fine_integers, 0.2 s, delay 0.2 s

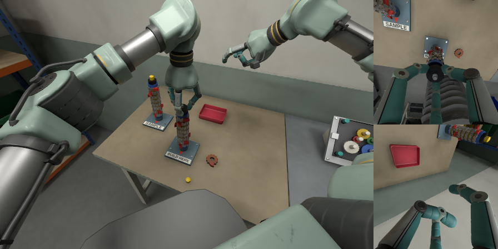R 550 -408 312, 66 24 -71, 67 24 71, 55, tips 0 28 102, 34 19 147, -35 20 147. L 465 -169 233, -1 1 -100, -9 -100 -1, 27, tips 0 20 145, 19 -12 145, -20 -10 146. Base. Head -22 45. Camera 101 -35 550, 65 -27 -71, -38 -93 0
55031,-40781,31192,14714,20932,8658,5513,0,2798,10188,3362,1948,14679,-3452,1994,14717,46530,-16890,23343,-31319,1362,162,2745,0,2013,14510,1923,-1194,14546,-1984,-1042,14595,0,0,0,-3888,7881

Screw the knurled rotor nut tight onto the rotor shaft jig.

55047,-40790,31170,14718,20932,8657,5529,0,2787,10132,3366,1961,14673,-3456,2007,14711,46621,-16895,23498,-31310,1349,185,3259,0,2349,14560,2181,-1307,14594,-2274,-1191,14652,-2,-2,-2,-3859,7881
